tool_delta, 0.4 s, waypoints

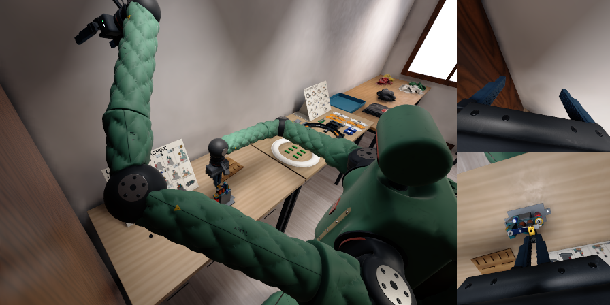R -10 772 775, 1 100 0, -74 0 -68, 11. L -407 162 763, -85 47 24, 38 24 89, 110. Base. Camera 950, 4 60 80, 100 -6 0

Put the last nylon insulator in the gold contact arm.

R500500500500499500515 L500500500 B500500500
